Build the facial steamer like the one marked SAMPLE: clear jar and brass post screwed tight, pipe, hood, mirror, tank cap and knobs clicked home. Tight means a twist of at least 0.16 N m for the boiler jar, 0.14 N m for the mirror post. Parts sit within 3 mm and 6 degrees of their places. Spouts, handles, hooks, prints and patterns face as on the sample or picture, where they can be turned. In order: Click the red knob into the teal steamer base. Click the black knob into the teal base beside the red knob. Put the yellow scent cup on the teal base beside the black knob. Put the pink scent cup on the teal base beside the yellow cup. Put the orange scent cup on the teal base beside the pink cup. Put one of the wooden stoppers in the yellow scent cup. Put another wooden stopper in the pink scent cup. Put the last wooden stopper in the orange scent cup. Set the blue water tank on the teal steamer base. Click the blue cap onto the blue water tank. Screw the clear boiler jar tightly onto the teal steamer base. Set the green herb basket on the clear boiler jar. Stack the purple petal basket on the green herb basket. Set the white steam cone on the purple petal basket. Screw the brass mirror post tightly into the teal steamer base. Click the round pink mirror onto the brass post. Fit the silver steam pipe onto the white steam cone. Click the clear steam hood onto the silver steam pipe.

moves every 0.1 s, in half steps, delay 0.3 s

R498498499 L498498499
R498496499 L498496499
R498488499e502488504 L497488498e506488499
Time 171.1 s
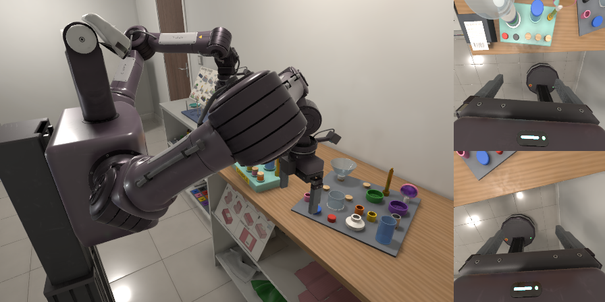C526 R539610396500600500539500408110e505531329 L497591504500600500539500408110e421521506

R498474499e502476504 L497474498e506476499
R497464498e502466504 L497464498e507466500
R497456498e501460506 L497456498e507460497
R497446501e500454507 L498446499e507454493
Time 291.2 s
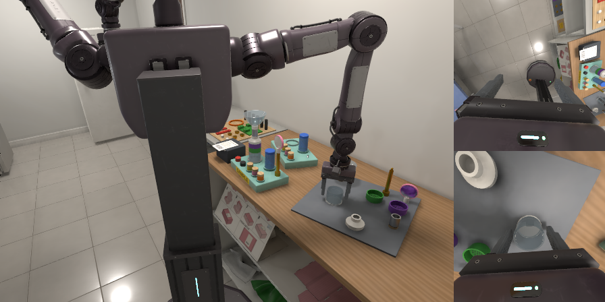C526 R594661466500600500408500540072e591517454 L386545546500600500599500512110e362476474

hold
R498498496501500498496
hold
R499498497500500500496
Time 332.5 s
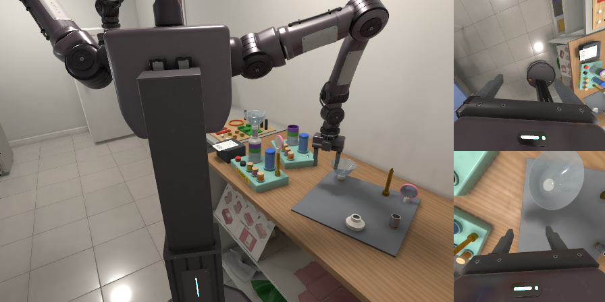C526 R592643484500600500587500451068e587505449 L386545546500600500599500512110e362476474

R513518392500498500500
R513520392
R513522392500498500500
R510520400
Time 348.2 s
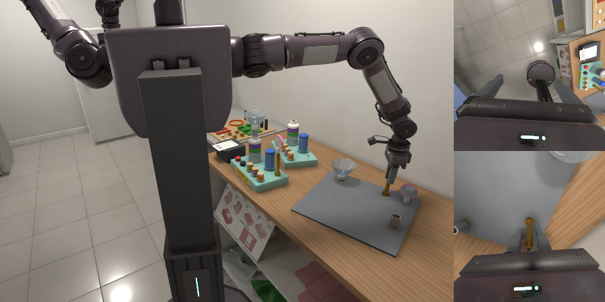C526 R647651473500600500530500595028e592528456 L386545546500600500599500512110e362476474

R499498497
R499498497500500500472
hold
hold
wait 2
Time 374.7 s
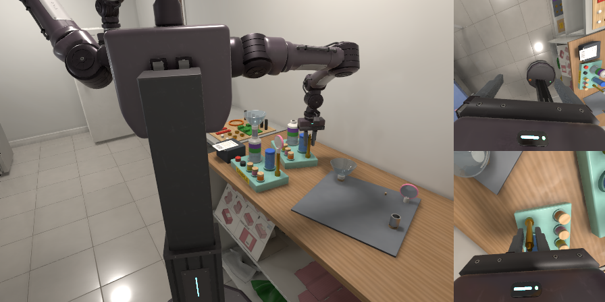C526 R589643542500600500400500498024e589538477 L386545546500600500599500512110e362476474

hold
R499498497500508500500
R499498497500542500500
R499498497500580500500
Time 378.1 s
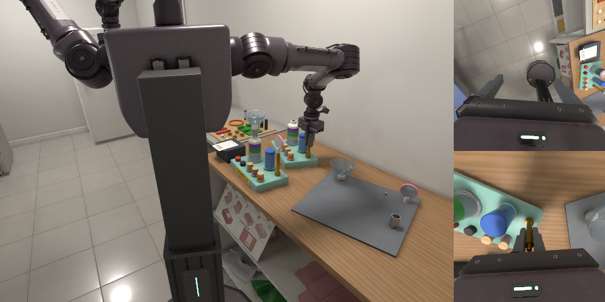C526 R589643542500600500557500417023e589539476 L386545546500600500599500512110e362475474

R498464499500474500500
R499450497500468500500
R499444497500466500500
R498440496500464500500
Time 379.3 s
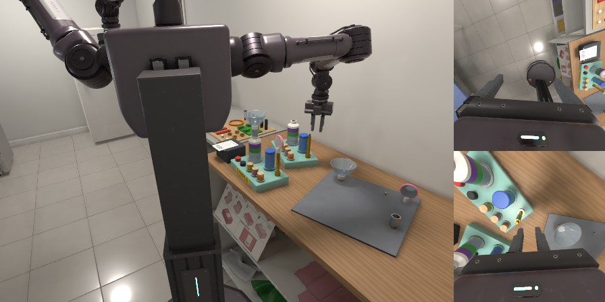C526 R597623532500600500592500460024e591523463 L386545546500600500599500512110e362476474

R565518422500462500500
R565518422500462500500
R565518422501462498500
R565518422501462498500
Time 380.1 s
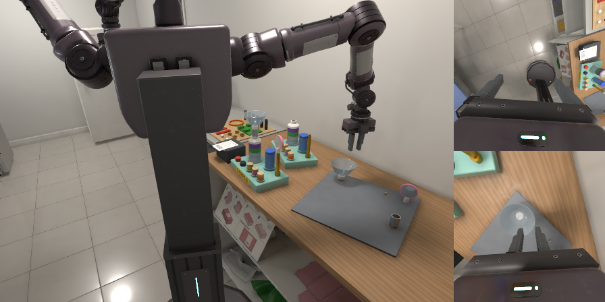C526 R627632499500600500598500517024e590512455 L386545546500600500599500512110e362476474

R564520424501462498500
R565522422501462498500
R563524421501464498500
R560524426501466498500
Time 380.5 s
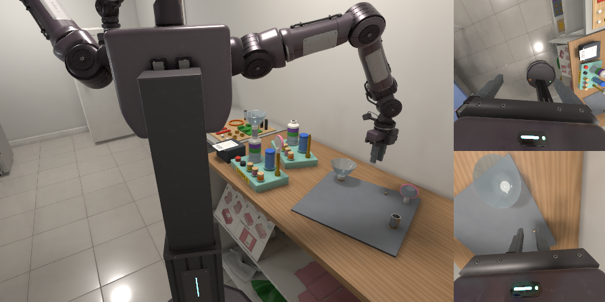C526 R642637482500600500589501545024e590515458 L386545546500600500599500512110e362476474

R553522437501470498500
R538516453501478498500
R520508475500486500500
R506500490
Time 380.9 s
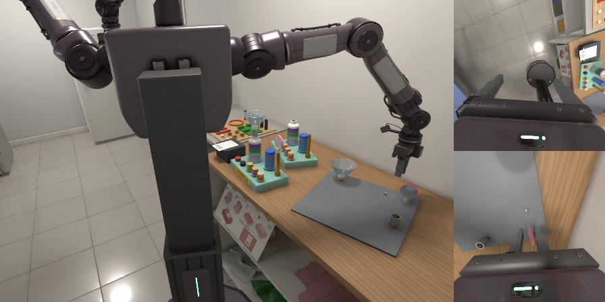C526 R656643466500600500574500567024e592526461 L386545546500600500599500512110e362476474

R498496496500498500500
hold
hold
R504502500500500496500e499526513
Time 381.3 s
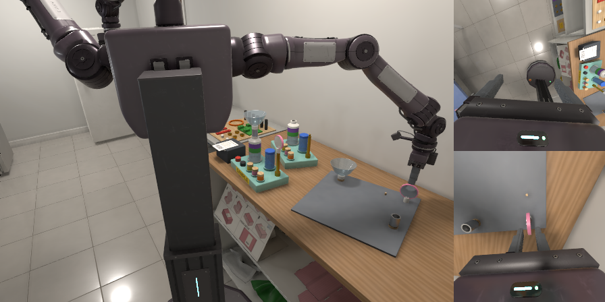C526 R660645461500600500567500574024e592531463 L386545546500600500599500512110e362476474

R500512500501500498500e494550517
R489518498e497548508
R492520495e496544495
R495528497
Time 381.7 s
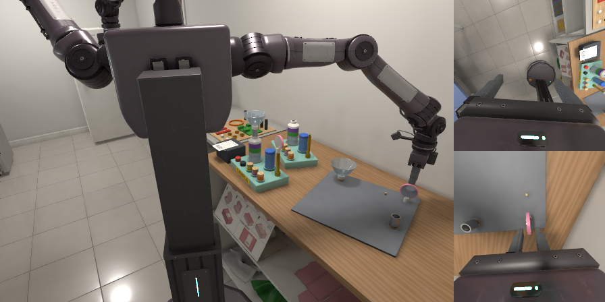C526 R661645462501600500567499574024e591536465 L386545545500600500599500512110e362476474

R495540497
R496544495
R499542494500500500500
R499534494
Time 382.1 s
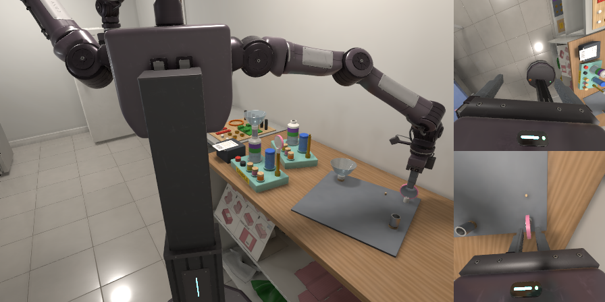C526 R660651462500600500567500574024e590546463 L386545546500600500599500512110e362476474

R499524494
R498510499
hold
hold
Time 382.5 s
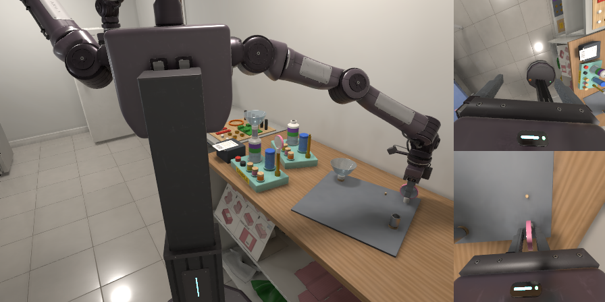C526 R660660461500600500567500574024e586557457 L386545546500600500599500512110e362476474

hold
hold
hold
R498498499500500500476
hold
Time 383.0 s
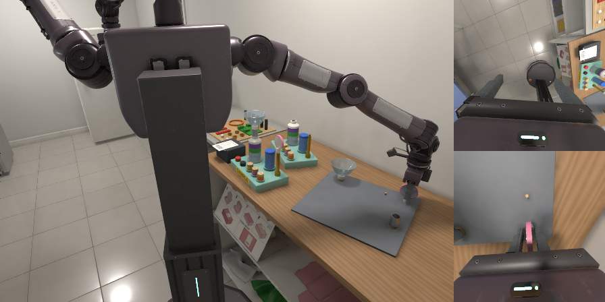C526 R660661461500600500567500574024e586558457 L386545546500600500599500512110e362476474

hold
hold
hold
hold
R497486498
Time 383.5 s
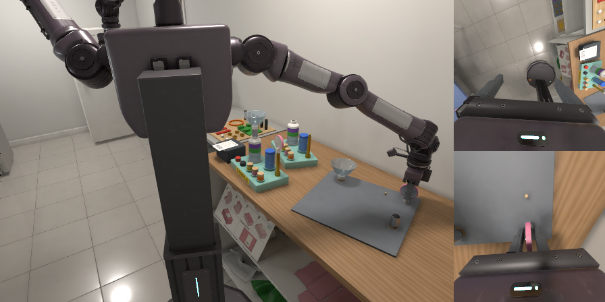C526 R660661461500600500567500574009e586558457 L386545546500600500599500512110e362476474

R497464498
R493456503e517454525
R488470509e511468528
R485486509e508478526
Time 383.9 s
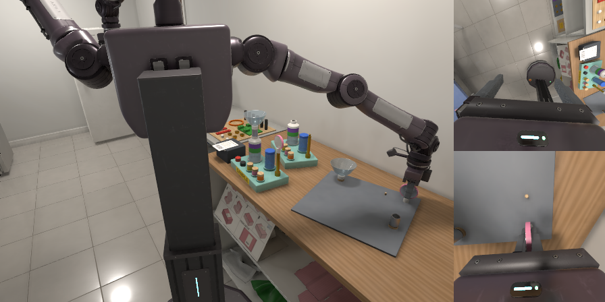C526 R660660461500600500567500574007e588554458 L386545546500600500599500512110e362476474

R490486501500502500500e505476522
R503482502500504496500e508468521
R520476510501502491500e507454519
R515478509500502493500e509444508
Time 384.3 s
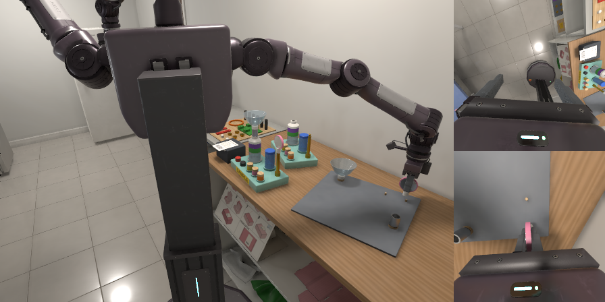C526 R658654463500600500567500574007e589547464 L386545546500600500599500512110e362476474

R485490498499502502500e509444494
R460500492499502509500e505456484
R468498494499502506500e503470483
R483494501499502502500e501480487
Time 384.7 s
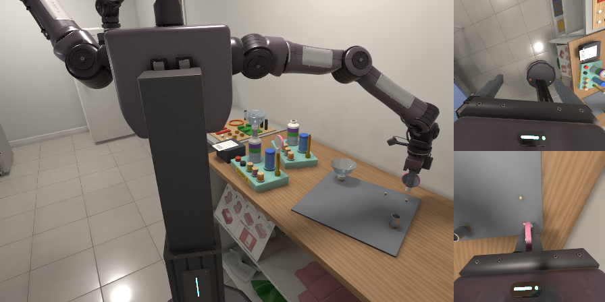C526 R661650465504600500569497572007e591536465 L386545546500600500599500512110e362476474

R488490504500502500500e503482488
R480488509500504500500e502476482
R463482522500508500500e499462476
R448476531500510500500e499456476
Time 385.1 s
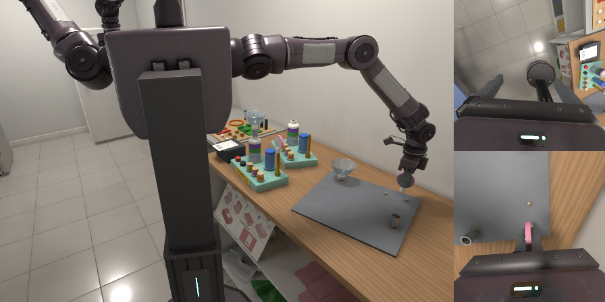C526 R655650464500600500570500571007e592530462 L386545545500600500599500512110e363476474

R440472536500512500500
R431468547500516500500
R424466554500518500500
R422466558499518502500
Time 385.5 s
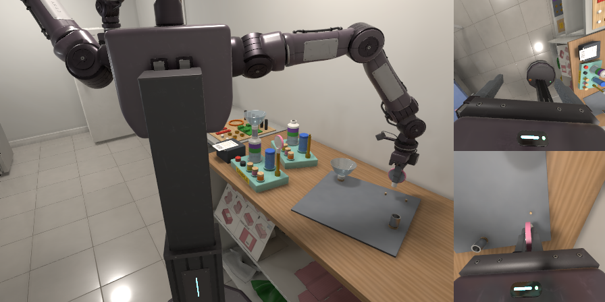C526 R647646470500600500574500567007e591520456 L386545546500600500599500512110e362476474

R423466560499518502500
R426466562500518500500
R428468566502520501500
R431468570502520501500
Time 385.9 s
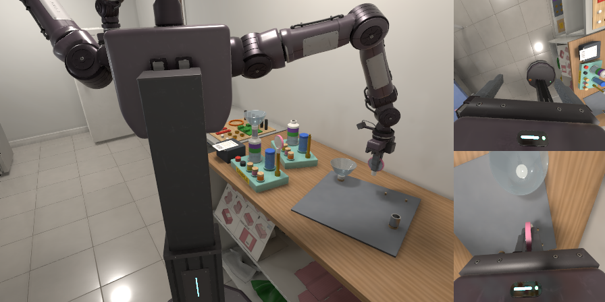C526 R630639482500600500583500556007e589511450 L386545546500600500599500512110e362476474

R434468572500518500500
R439468575500518500500
R443470577500520500500
R443470580500518500500
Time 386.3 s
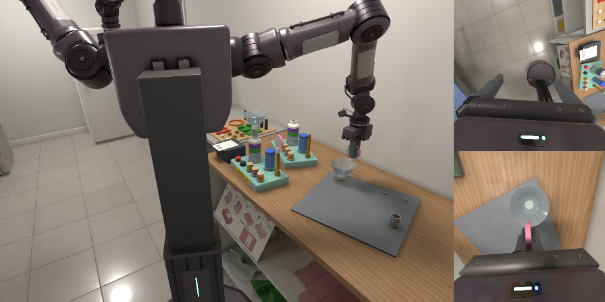C526 R615632497500600500590500544007e589510449 L386545546500600500599500512110e362476474

R447470582499518502500
R449468582499518502500
R453470584500518500500
R456476583501518498500
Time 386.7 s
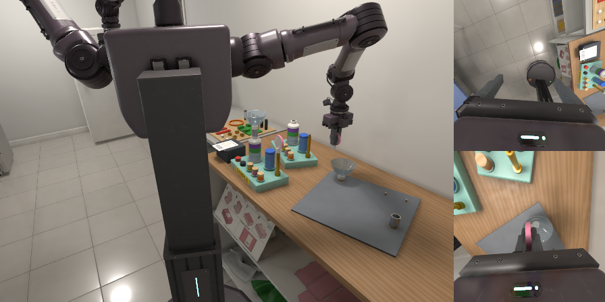C526 R603626515500600500595500531007e591516455 L386545546500600500599500512110e362476474

R461482575501516498500
R470490556502512501500
R480496537502508501500
R488498519
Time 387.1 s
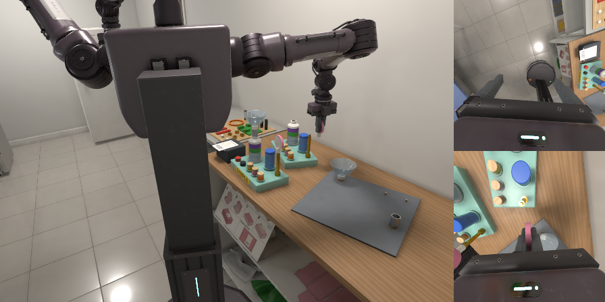C526 R593620534500600500599500517007e591526466 L386545546500600500599500512110e362476474

R493498507500502500500
hold
R498498499
hold
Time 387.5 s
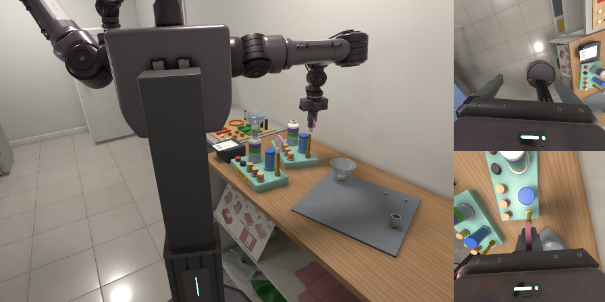C526 R589620542500600500599500512007e591530471 L386545546500600500599500512110e362476474

hold
R498504496
R498512496
R499514497
R499512497
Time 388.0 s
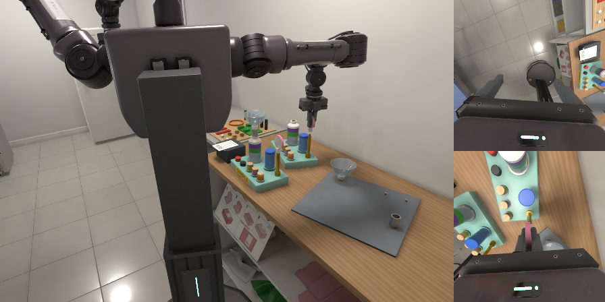C526 R589620542500600500599500511007e591531471 L386545546500600500599500512110e362476474

R498510496
R497510498
R498510499
R499508497
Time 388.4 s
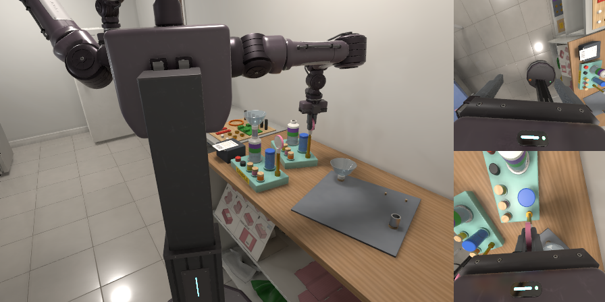C526 R589623542500600500599500511007e590532472 L386545546500600500599500512110e362476474

R499504497
hold
hold
R498506496
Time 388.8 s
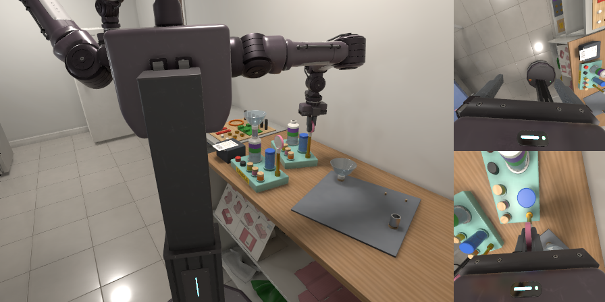C526 R589625542500600500599500511007e590532472 L386545546500600500599500512110e362476474

R498514496
R498520496
R499528497
R499534497
R499540497
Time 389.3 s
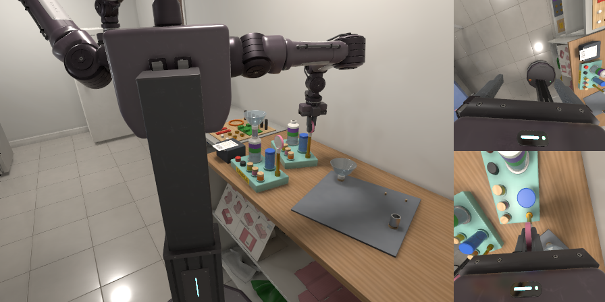C526 R589626542500600501599500511007e590532472 L386545545500600500599500512110e362475474

R499544497500500500500
R499546497
R499548497
hold
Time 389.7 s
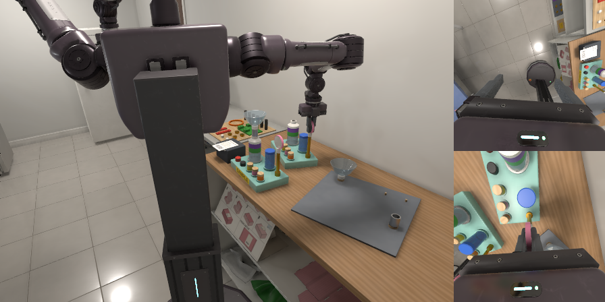C526 R589626542500600500599500511007e590533473 L385545545500600500599500512110e362476474

R507504504 L508500505
hold
hold
L499496494
hold
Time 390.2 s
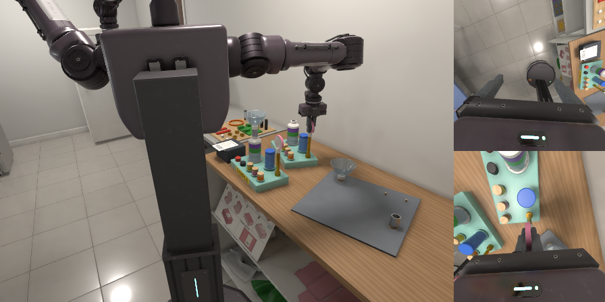C526 R589626542500600500599500511007e590533473 L386546546500600500599500512110e363476475

R502504501
hold
R501502498
R501500498
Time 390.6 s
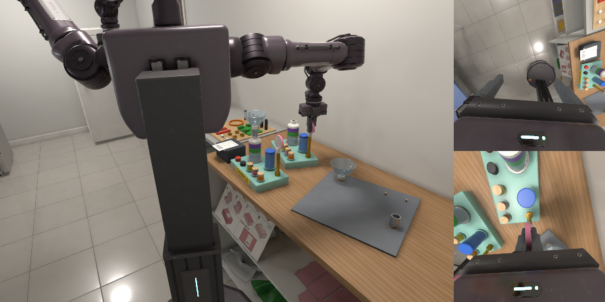C526 R589626542500600500599500511007e590533473 L385545545500600500599500512110e362476474

R499500497
R499498497
R499496497
R499494497
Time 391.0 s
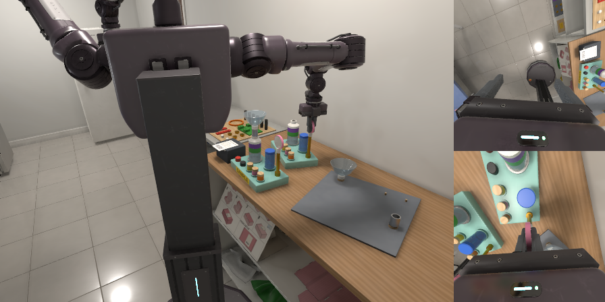C526 R589626542500600500599500511007e590532472 L386546546500600500599500512110e362476474

hold
hold
R499494497500502500535
hold
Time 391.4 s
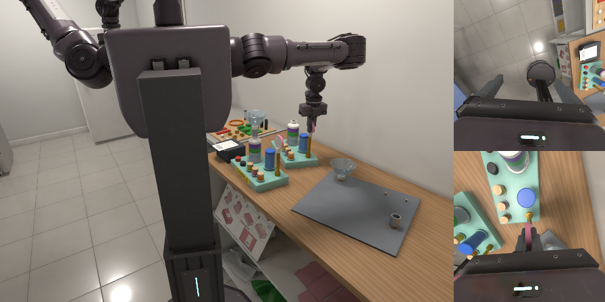C526 R589626542500600500599500511007e590532472 L386545546500600500599500512110e362476474

hold
hold
R498496496500500500500
hold
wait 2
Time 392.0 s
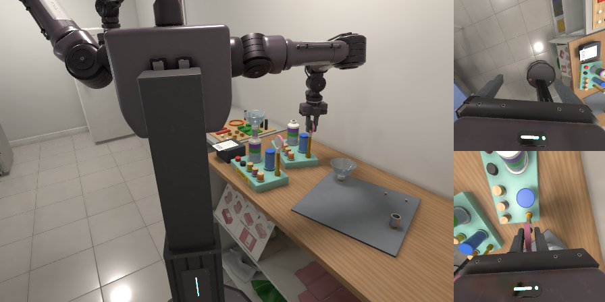C526 R590625542500600500599500511035e590532472 L386545546500600500599500512110e362476474

R499496497
R499482497
R499466497
R498456496
R497454498
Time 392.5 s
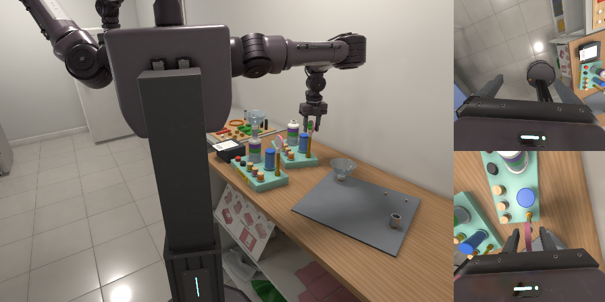C526 R590625542500600500599500511042e590531471 L386546546500600500599500512110e362476474

R497460498
R498468496
R499472497
R499474497
